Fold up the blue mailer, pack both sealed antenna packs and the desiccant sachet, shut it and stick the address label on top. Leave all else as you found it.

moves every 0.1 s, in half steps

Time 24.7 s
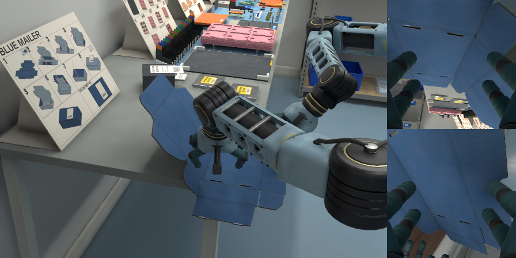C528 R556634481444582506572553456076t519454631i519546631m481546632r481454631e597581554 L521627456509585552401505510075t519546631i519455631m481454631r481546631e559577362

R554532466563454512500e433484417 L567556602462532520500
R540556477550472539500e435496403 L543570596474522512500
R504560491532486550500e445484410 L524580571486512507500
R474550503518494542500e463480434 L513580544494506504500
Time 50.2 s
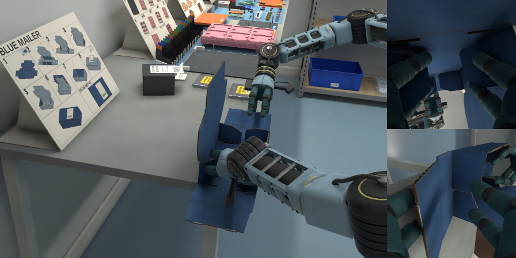C528 R550634522478556420485417446042t519471631i519528631m481528631r481471631e632578575 L527640462492562578403477509042t519530631i519471631m481471631r481529631e565584354

R446468431566500482500t500505499i500493499m500493499r500506499 Lt499505501i500484501
R461470420576500480500t500508499i500489498m500489498r500510498
R469478417583502479500t500507499i500491498m500491498e385418444 Lt500504500m500504500
R474486419583502479500i500495499r500507499 Lt500504500r500498499
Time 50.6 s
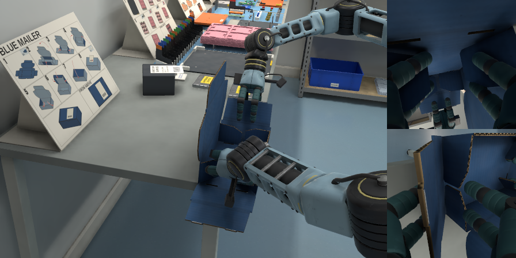C528 R541630511488585449477448418028t519476630i519520630m481520630r481477630e616569569 L527640462493563578403477509042t518530631i519471631m481471631r481530631e565584354

R480494431571502485500t500503500m500498500r500503500
R484498448549502490500t500501500r500501500
R497496488504500500500t500499500m500501500r500499500 Lt500504501i500483501r500498500
R509492528462500511500t500498500i500502500m500502500r500498500
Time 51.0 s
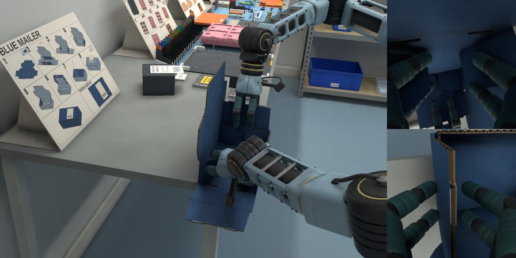C528 R539629502494597477474477406025t519477630i519518629m481518629r481477630e603560559 L527640462492562578403477509042t519529631i519471631m481471631r481529631e564584354

R521484572433500519500t500496500i500504500m500504500r500496500
R529476602427500523500t500495500i500506500m500506500r500495500 Lr500499500
R533462617440500518500
R534454620456500513500m500503500
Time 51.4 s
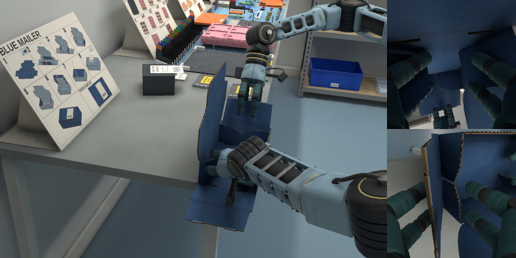C528 R542626513485584448478446419034t519473630i519522629m481523629r481473630e622569572 L527640462492563578403477509042t519529631i519471631m481471631r481528631e565584354

R533460617470500508500 Li500483502
R533478613480500504500i500502500m500502500
R530522605i500504501m500504501
R526564590t500499500i500504501m500504501r500499500
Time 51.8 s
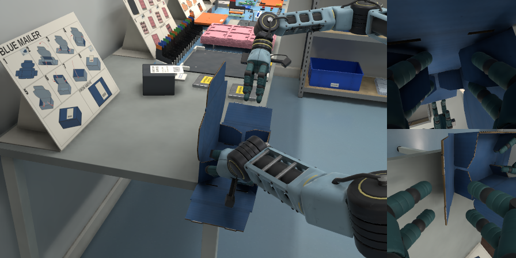C528 R547620532481573434481431430037t519471630i519525629m481525629r481472630e634572575 L527640462492563578403477509042t519529631i519471631m481471631r481528631e565584354

R517602557503500499500t500499501i500504502m500504502r500499501 Lr500500499
R509616524507500499500i500503501m500503501 Lt499504501
R501590503r500499501 Li500482501
R500550496505500498500 Lm500504500r500500501
